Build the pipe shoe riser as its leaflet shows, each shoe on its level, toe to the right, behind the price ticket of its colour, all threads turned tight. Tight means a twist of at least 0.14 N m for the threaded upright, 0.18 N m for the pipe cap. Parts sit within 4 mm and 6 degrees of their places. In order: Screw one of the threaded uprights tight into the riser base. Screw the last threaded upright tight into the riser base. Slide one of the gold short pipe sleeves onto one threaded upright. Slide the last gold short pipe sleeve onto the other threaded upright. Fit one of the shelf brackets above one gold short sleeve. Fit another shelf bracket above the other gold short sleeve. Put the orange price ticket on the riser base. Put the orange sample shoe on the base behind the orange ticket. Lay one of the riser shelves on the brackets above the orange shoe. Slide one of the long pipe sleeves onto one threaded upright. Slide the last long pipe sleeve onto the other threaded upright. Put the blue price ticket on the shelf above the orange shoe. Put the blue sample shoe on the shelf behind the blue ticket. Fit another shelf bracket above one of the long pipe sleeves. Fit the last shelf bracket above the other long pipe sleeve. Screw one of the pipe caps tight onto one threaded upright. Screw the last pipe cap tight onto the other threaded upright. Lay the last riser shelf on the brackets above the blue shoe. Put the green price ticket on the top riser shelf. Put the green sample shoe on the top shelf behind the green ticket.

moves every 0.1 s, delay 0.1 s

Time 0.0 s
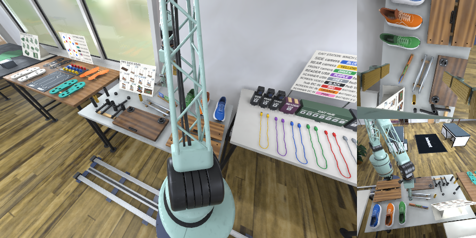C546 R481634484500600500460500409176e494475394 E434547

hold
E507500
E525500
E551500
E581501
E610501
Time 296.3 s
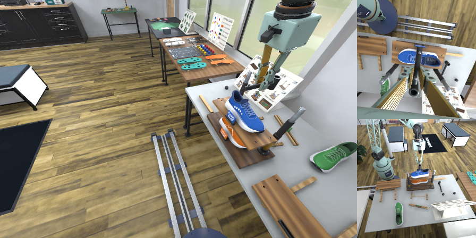C547 R589572371514599507469498595017e558440261 E537548

R528493453
R527494455
R525494459
R521495468
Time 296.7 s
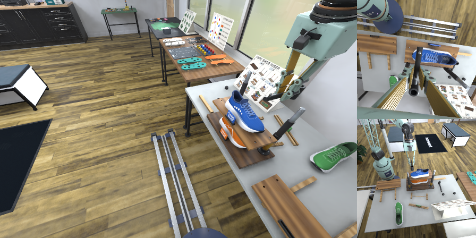C547 R600570351514599507469497595017e559435245 E537548

R516496476
R511498485
R507498491
hold
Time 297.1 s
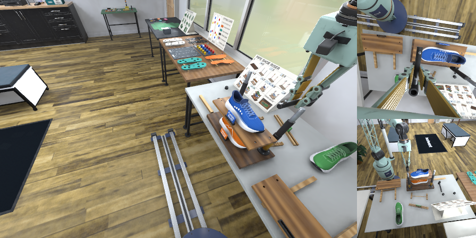C547 R606569342514599506469499595017e559434237 E537548

R501499499
hold
hold
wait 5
R500505500500500501500
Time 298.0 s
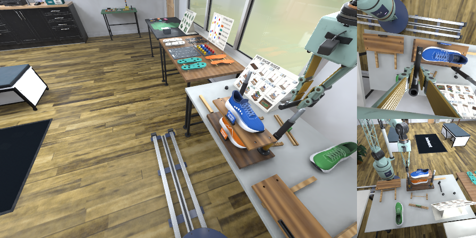C547 R607569341515599505469500595017e559434237 E537548

R501512500499500501500
R501514501
R500512500
R500511499
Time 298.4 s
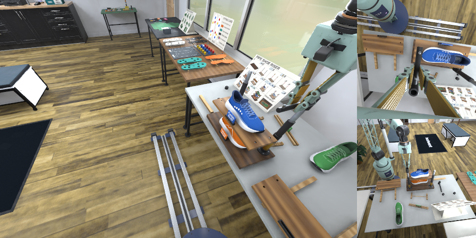C547 R607574342513599504469500595017e560434240 E537548

R500513499
R500521500
R499530500500500501500
R499532500
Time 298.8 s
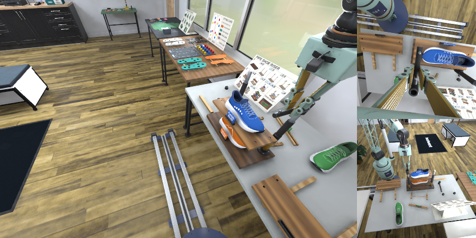C547 R607582342514599505469500595017e561435243 E537548

R499526499
R499518499
R499511499
R499504499
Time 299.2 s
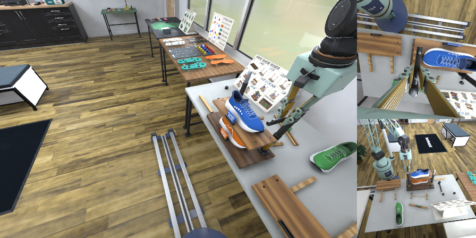C547 R607592341514599505469500595017e564437249 E537548

hold
hold
R500499500500500499500
hold
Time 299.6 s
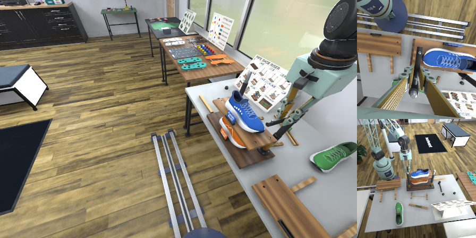C547 R607593341514599505468500595017e564437250 E537548

hold
hold
R500499500
hold
hold
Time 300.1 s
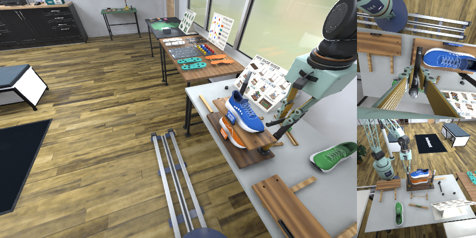C547 R607593341514599505468500595017e564437250 E537548

hold
R500500500500500500520
hold
hold
hold
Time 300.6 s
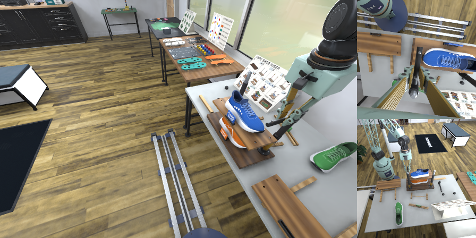C547 R607593342514599505468500595022e564437250 E537548

hold
hold
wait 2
R498490499500500501500
R497479499
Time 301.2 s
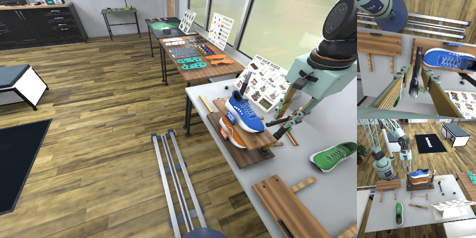C547 R607593341514599505468500595038e564437250 E537548

R496470498
R496469499
R497471499
R498477499
